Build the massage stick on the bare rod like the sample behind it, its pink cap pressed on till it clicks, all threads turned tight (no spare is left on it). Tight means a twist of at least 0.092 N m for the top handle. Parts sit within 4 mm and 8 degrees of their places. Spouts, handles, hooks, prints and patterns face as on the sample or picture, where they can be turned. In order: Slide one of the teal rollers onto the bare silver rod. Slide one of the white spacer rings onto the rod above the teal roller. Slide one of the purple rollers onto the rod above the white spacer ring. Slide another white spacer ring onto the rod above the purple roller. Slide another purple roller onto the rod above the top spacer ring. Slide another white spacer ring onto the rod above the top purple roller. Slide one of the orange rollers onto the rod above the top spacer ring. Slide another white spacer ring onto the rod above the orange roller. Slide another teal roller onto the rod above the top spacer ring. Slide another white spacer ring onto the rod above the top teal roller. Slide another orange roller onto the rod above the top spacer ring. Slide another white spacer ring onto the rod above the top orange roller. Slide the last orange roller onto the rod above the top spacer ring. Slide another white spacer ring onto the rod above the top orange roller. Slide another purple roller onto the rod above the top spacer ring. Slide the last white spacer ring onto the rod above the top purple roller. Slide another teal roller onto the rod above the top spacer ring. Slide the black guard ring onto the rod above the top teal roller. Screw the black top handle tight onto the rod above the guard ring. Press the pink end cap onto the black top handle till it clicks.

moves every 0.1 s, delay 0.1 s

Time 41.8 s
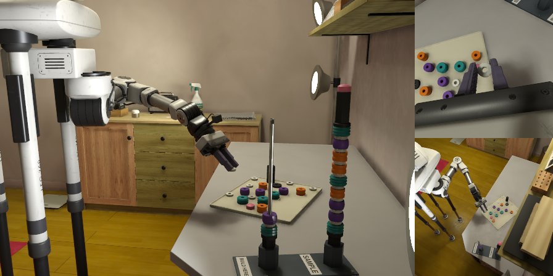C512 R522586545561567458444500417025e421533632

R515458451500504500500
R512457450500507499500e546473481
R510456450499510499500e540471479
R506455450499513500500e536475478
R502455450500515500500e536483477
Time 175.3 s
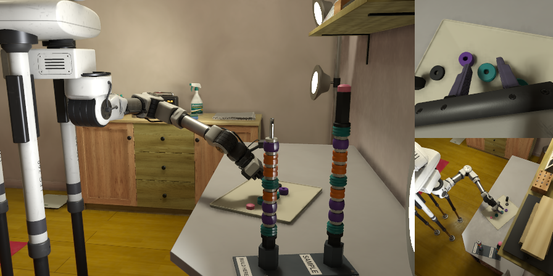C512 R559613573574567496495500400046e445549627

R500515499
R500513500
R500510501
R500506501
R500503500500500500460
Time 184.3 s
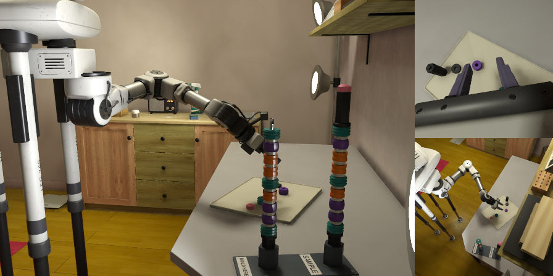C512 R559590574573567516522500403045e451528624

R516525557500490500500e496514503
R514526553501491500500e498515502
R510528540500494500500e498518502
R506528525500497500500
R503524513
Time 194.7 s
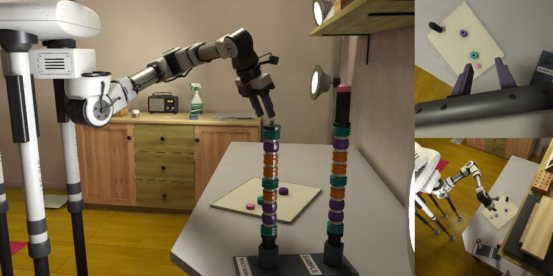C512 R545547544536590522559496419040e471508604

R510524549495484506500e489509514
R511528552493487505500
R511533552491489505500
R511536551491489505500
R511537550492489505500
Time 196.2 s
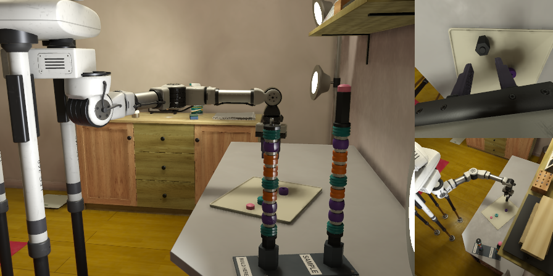C512 R560599611500600500595500470040e469539614

R500507500
R500503500
hold
hold
R501501501500495500500
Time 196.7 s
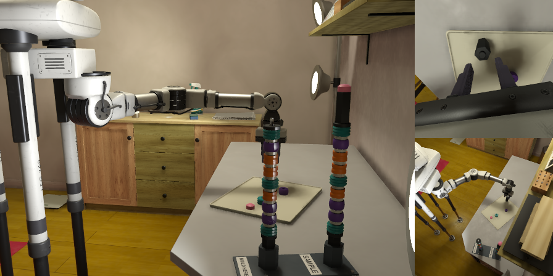C512 R560602612500600500595500470040e469541614

R501502503500488500500
R502504505500479500500
R503507507500472500500
R503515507500474500500
R502522506500480500500
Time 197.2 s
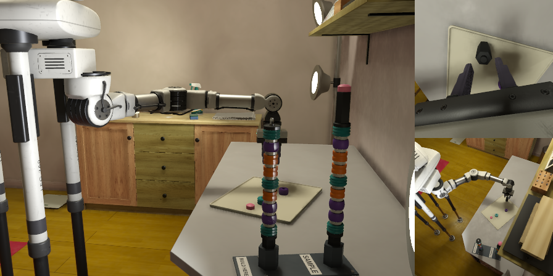C512 R561604613500600500600500499040e470542613

R501528503500489500500
R500530501
R500525499
R500517499
R500509500
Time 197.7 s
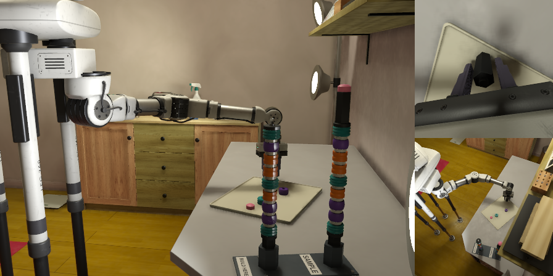C512 R561618615500600500598500518040e471549611

R500505500500500500460
R500503501
hold
R500500500
hold
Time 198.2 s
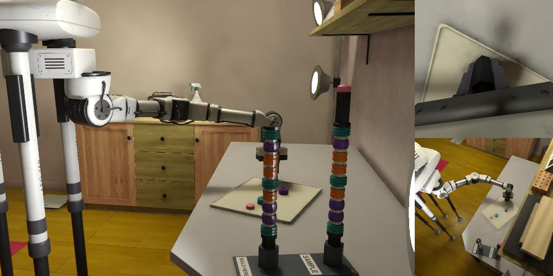C512 R561621615500600500598500517027e471550611

hold
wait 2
R500493500
R500484499
R499471497
R498462492500502500500
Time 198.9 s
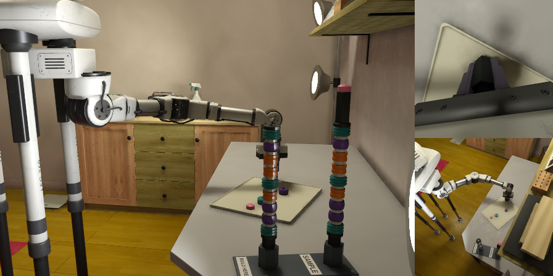C512 R561618615500600500598500518027e471549611

R495462483500509500500
R493468474500517500500e494486506
R490470462500524500500e492488506
R487470452500528501500e494488504
R485469446499531501500e498485501
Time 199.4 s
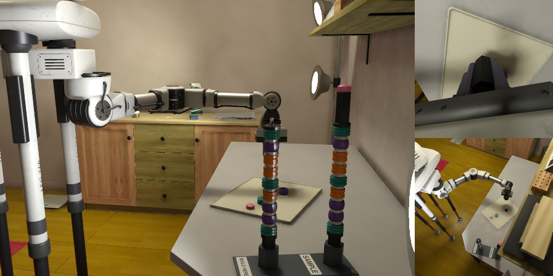C512 R558599603501600500600499494027e467540615

R484469444499532501500e500485499
R484469443499532500500
R485467443499532500500
R484468443500532501500
R485468443500532500500
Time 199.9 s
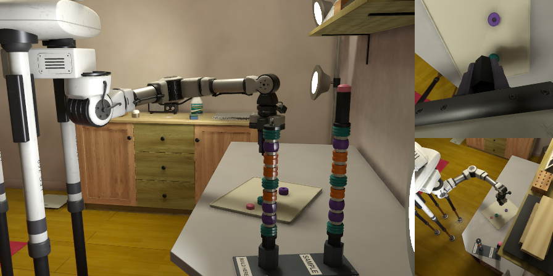C512 R549582573501600500580500440027e468531614

R485469442499532500500
R484468443499532501500
R484468444500532501500
R485468444500532500500e516473475
R485468444499532500500e515472473
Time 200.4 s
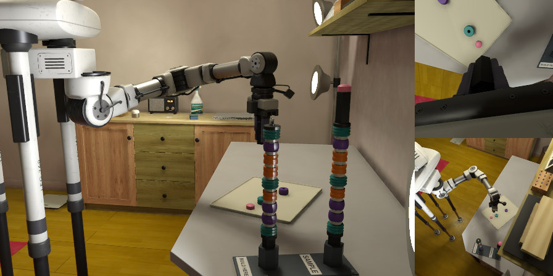C512 R541565543500600500531500405027e476522605

R484468443499532500500e518481470
R484469443499531500500
R485469444500531501500
R485468444500532500500
R485468444500532500500
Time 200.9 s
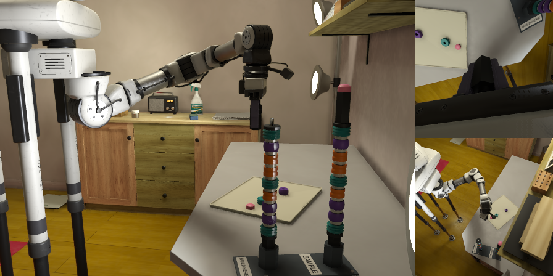C512 R531546509500600500466500406027e488510583

R485470446499531500500
R487472449499529500500
R494479455500524500500
R501485460500517500500
R509493465500509500500
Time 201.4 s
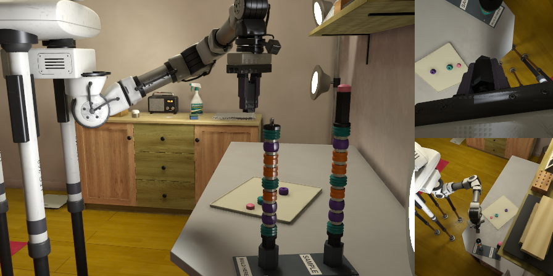C512 R525532484500600500425500433027e493505563

R515499469
R514501477
R511501485
R507501492
R504501495
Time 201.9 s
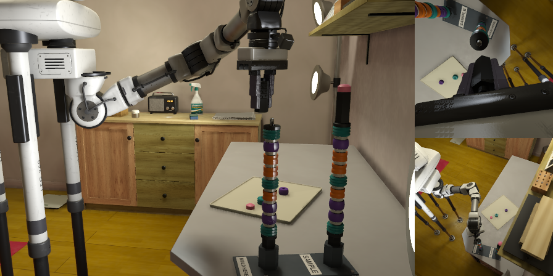C512 R531530469499600500420500440027e495504546

hold
hold
hold
hold
R504500496
R507501491
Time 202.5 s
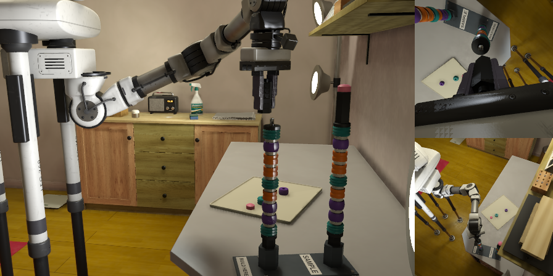C512 R532531468500600500420500440027e496504545

R508503489
R507505491
R504506494
R502506498
R501506500
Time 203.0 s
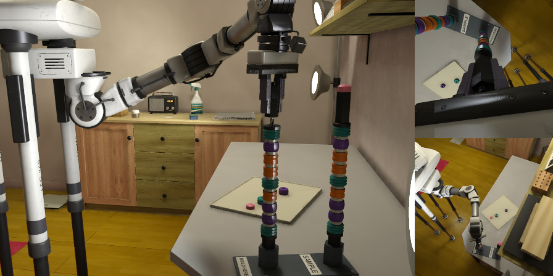C512 R535533463500600500420500440027e496505539

R500507500
R500506500
R500504500
hold
hold
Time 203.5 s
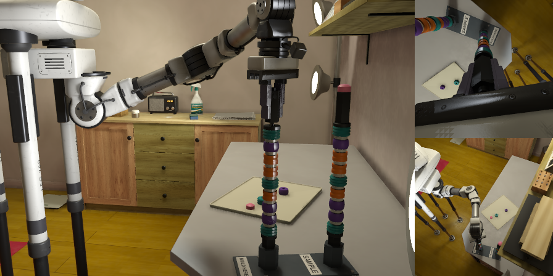C512 R535535463500600500420500440027e496506540

hold
R500503500500522500500
R500503500500543500500
R501503500500551501500
R501503500500552501500
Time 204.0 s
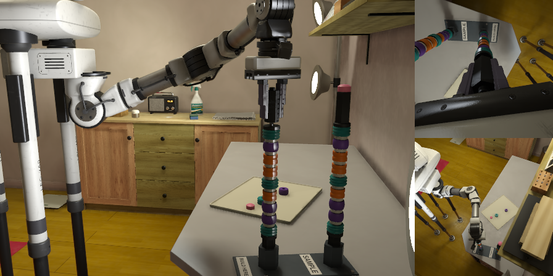C512 R535535463500600500403500476027e497507540

R500503500499552501500
R500503500499552501500e500501502
R500503500500552501500
R500503500500552501500
R500503500500552501500
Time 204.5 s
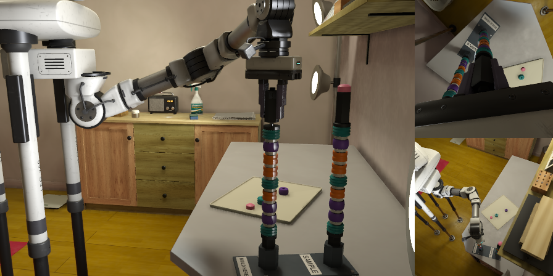C512 R535535463501600500424500566027e497508540

R499503500500552501500
R499503500500552501500e500499501
R500503500500552501500e499494500
R500503500500552502500
R500502500500552502500
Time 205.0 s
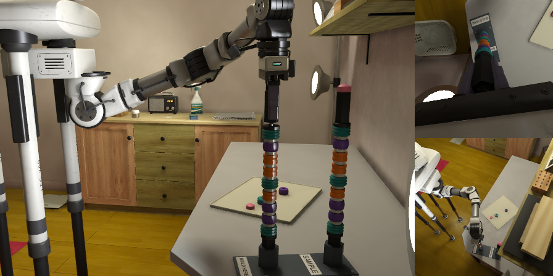C512 R535535463501600500510500599027e497508540

R499502500500552501500
R499502500500549501500
R499502501501531501500
hold
hold
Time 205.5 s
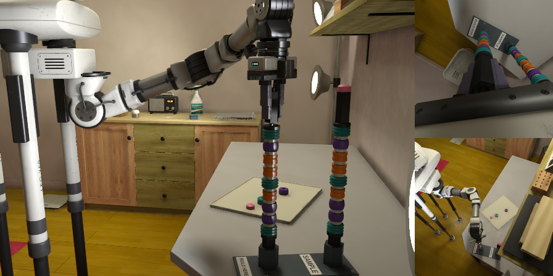C512 R535535463501600499575499566027e498510540

R500502500501501501500
hold
hold
R500502501501500501511
hold
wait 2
